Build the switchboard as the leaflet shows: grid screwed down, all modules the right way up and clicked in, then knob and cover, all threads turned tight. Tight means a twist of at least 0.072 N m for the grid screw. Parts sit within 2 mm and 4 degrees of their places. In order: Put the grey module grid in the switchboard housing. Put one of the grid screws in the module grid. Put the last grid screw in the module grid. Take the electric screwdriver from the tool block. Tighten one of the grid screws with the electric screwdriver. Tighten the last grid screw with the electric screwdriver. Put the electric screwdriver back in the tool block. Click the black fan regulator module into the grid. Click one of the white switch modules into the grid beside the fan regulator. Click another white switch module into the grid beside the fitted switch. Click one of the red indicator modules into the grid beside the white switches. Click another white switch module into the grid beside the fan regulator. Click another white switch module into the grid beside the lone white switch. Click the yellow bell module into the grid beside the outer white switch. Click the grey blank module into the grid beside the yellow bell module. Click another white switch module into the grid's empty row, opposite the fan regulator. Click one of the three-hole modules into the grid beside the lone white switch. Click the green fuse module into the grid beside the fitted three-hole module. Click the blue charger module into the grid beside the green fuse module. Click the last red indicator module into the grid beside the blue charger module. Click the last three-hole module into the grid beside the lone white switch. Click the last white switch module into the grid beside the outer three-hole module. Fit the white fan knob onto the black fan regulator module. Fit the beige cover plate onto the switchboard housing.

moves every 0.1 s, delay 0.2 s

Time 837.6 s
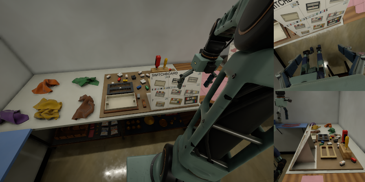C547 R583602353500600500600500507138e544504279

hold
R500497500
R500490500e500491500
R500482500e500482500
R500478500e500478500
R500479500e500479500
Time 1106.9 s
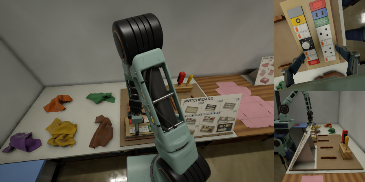C547 R505681335500600500509500400123e506525313

hold
R502500501
R503499502
R502502501
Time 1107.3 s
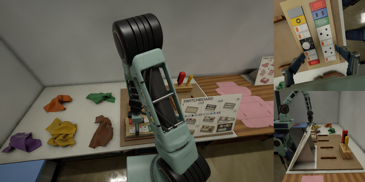C547 R505681336500600500509500400123e506525313

R501504500
R500506500
hold
R500500500
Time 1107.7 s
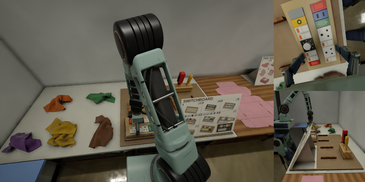C547 R506681336500600500509500400124e506525313

hold
R500501500
hold
hold
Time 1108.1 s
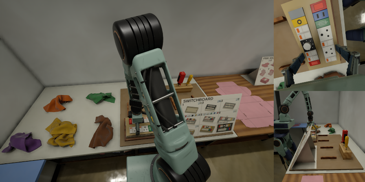C547 R506681336500600500509500400123e506525313

R500502500
R500504500
R500506500
R499508500
R499510499
R499510499500500500496
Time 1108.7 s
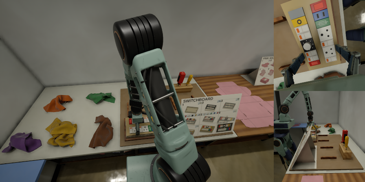C547 R506681336500600500509500400124e506526314

hold
R500500501
R500501501
hold
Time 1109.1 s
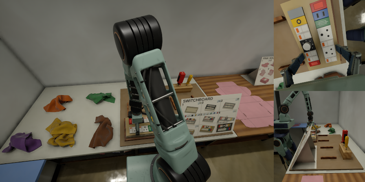C547 R505682336500600500509500400125e505526315

hold
hold
hold
hold
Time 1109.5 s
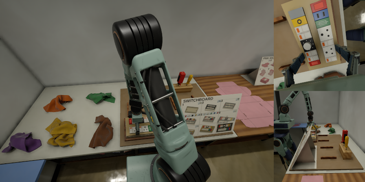C547 R506681336500600500509500400123e505526314

R500502499500500500507
R500501499
R500500499
R500496500
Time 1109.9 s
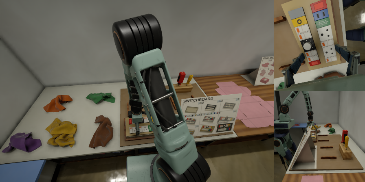C547 R506681336500600500509500400122e505526313

R500488500
R500481500
R500477499
R500474500
